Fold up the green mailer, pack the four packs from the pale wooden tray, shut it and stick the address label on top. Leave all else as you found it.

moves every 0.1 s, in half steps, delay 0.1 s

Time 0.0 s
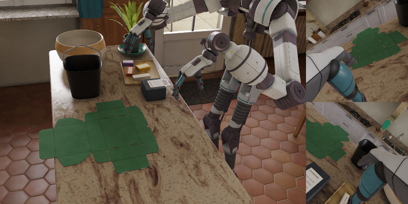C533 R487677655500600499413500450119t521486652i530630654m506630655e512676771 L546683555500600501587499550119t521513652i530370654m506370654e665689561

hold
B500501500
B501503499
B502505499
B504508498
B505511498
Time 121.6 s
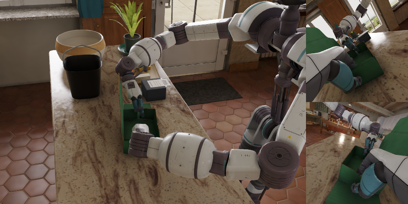C533 R493723565525594477507474404011t522535653i523580654m509553584e542664689 L494724504494594534513535407000t525449650i528426654m509443581e600669424

R499498498517504528500t500498500m500500503
R498496497517504528500
R498496497517504528500m500500503
R498498497517502528500m500500503
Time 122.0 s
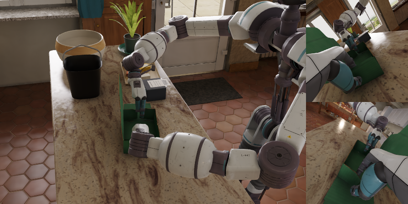C533 R493722565504599488508488401020t522530653i523586655m509554588e542657692 L494724504494594534513535407000t525449650i528426654m509443581e600669424

R495498497515502526500
R479500496509502518500m500501503
R461502495e487492487
R450504498
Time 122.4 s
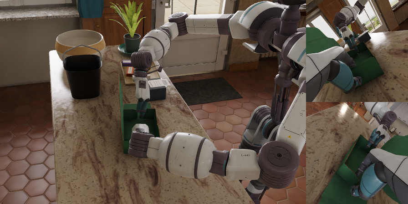C533 R491720565486599499507500400020t522530653i523586655m509554592e542654692 L494724504494594534513535407000t525449650i528426654m509443581e600669424

R451504496
R470506481
R488508466
R497508461
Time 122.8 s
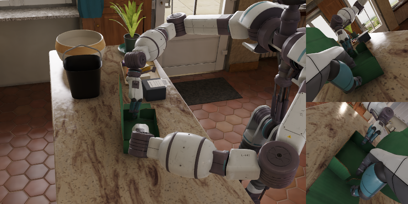C533 R483721562486599498507499400020t522530653i523586655m509554593e538654686 L494724504494594534513535407000t525449650i528426654m509443581e600669424

R497506467
R497506477
R497506487
R496506498
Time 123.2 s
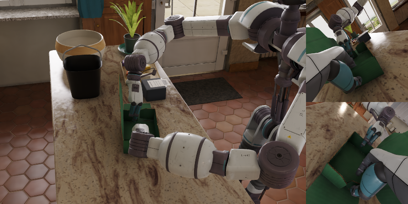C533 R484721556486599499507500400020t522530653i523586655m509554593e535656683 L494724504494594534513535407000t525449650i528426654m509443581e600669424

R493504511
R492502516
R492502516
R492502516
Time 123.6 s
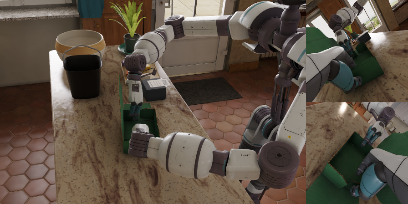C533 R484721558486599499507500400020t522530653i523586655m509554593e536655684 L494724504494594534513535407000t525449650i528426654m509443581e600669424

R491496515
R492472509
R492446503e495472507
R494426499e494464505
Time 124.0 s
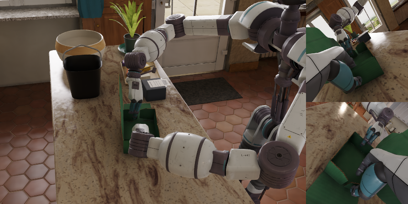C533 R484718561486599499507500400020t522530653i523586655m509554593e537654686 L494724504494594534513535407000t525449650i528426654m509443581e600669424

R496422498e494466502
R492430499e496472501
R493452501
R493478501
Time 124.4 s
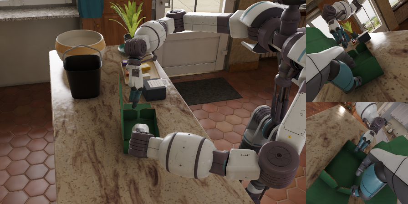C533 R483702560485599499507500400020t522530653i523586655m509554593e536647687 L494724504494594534513535407000t525449650i528426654m509443581e600669425

R493494501
hold
R494504499
L499542508
L504528512500498497500
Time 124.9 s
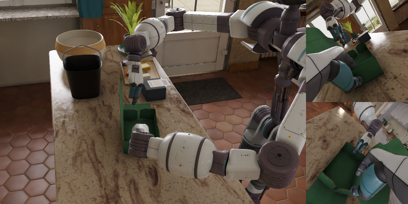C533 R484698561486599499507500400020t522530653i523586655m509554593e536646687 L494724504494594534513535407000t525449650i528426654m509443581e600669424

L510512515500494497500
L509500518
L506490511
L502490503
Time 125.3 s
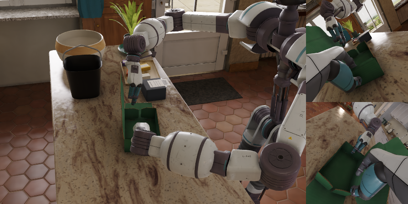C533 R483698561486599499507500400020t522530653i523586655m509554593e536646688 L495723506494594534516534407000t525449650i528426654m509445579e601669423

L502494499
R502510499502500499500
hold
hold
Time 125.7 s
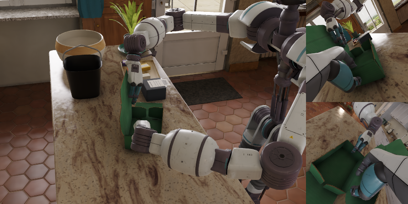C533 R483698560486599499507500400020t522530653i523586655m509554593e536646687 L495721506494594534516534407000t523449650i528426654m509445579e602668423

hold
L503508500
R501506502 L503512500
hold
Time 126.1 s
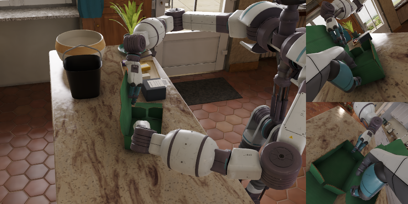C533 R483698560486599499507500400020t522530653i523586655m509554593e536646687 L495721506494594534516534407000t523449650i528426654m509445579e602668423

hold
hold
hold
R506506485 L509504485e510494490
R512506467500498500500 L516504469502498499500
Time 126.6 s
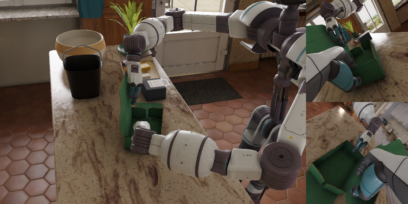C533 R483698561486599499507500400020t522530653i523586655m509554593e536646687 L495722506494594534516534408000t523449650i528426654m509445579e602669423

R515506455500496500500 L521504455502496499500
R514502450500496500500 L524504456502496499500
R512502457 L521504458
R511504463500496500500 L517504466500498500500
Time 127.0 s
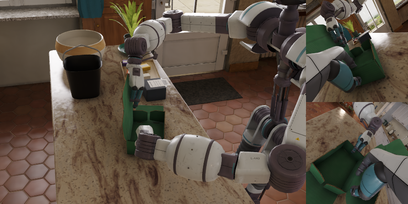C533 R485698553486599499509500400020t522530653i523586655m509554593e533647682 L499722498493594534518534408000t523449650i528426654m509445579e607667419

R507506479 L509504480t503480492m500499499
R502504493
hold
L501502502
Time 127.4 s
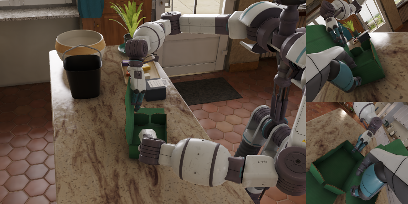C533 R487698547486599499511500401020t522530653i523586655m509554593e530648678 L501722493493594533519534408000t524449650i528426654m509444579e611667417

hold
hold
R502502499 L502500499
R503502500 L502498499
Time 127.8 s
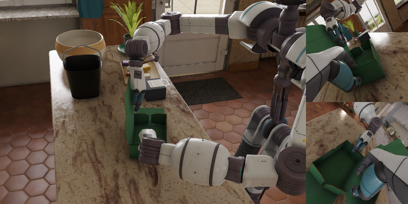C533 R487698548486599498511500401020t522530653i523586655m509554593e530648678 L501722494493594533519534408000t524449650i528426654m509444578e611667417

hold
hold
hold
R489502493500494497500e493496488 L500502497503494500500
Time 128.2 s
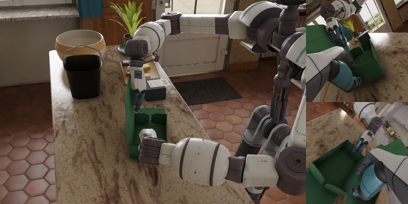C533 R487698548486599498511500401020t522530653i523586655m509554593e531648679 L501722493493594533519534408000t524449650i528426654m509444578e611667417

R477502487500488497500 L501500494503488500500
R470500481500486500500 L503500490500484500500e522490485
R471504480500484500500 L501502492500484500500e522488485
R472502481500484500500 L501500492501484502500t504481491
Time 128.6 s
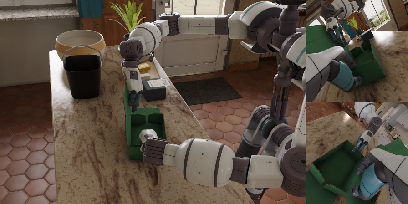C533 R482699545487599497519500402020t522530653i523586655m509554593e528648675 L502722492491594533527534410000t524449650i528426654m509444578e614666415

R475500484500486500500 L501500494501486502500
R485502491
hold
L502500499
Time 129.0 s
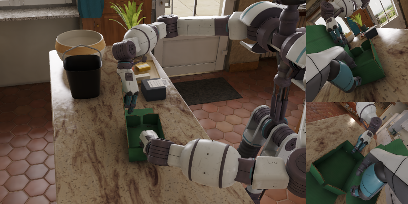C533 R478699542487599496527500404020t522530653i523586655m509554593e525649668 L501722491487594532534534412000t524449650i528426654m509444578e617665413

hold
hold
hold
R505502509502508499500t500496500i499504500
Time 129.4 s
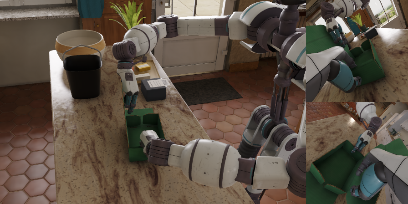C533 R478699542487599496526500404020t522530653i523586655m509554593e526649669 L501722491487594532534534412000t524449650i528426654m509444578e618665413

R509504521503518498500t500492500i499507500
R514504534503528495500t500489500i499510500
R518502542503534495500t500489500i499511500 Lt503485494i500520492
R519504546503536495500t500489500i499511500 Lt501495498i499507498
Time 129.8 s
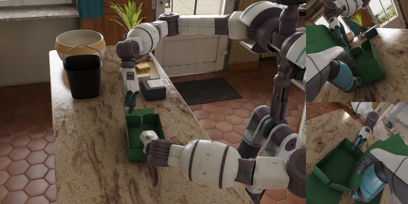C533 R481699549490599501509502400036t521519653i522597655m509554593e529647676 L501722491487594532534535412000t524449650i528426654m509444578e617665413

R519504546505538493500t500489500i500511500e526482549 Lt500501500i500499500
R519506546504538492500t500488500i500511500e524482547 L500500500
R518504545504538492500t500488500i500511500 L500498500i501500500
R517508548507538492500t500488500i500511500 Lt500501500i501500500
